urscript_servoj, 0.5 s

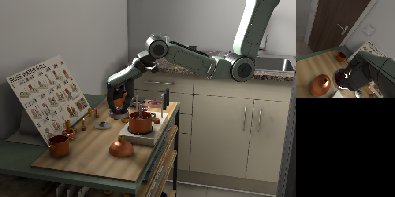R joints -28 8 104 -6 -72 9, 577 268 1028, 6 3 -100, 94 33 7, 3, tips 19 42 148, 21 73 150, 9 54 76, -14 51 67. Torso joints 838. Base. Camera 173 1445 1504, 23 -91 -33, -97 -24 1
servoj([-0.4965, 0.1423, 1.8174, -0.1031, -1.2552, 0.1540])
rq_move(249)
set_thumb([0.019, 0.042, 0.148])
set_index([0.021, 0.073, 0.150])
set_middle([0.009, 0.054, 0.076])
set_ring([-0.014, 0.051, 0.067])
set_torso([0.838])
set_base([0.000, 0.000, 0.0000])

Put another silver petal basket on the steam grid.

servoj([-0.3487, 0.0032, 2.1028, -0.0052, -1.4049, 0.0086])
rq_move(255)
set_thumb([0.021, 0.060, 0.142])
set_index([0.024, 0.055, 0.144])
set_base([0.000, 0.000, 0.0001])
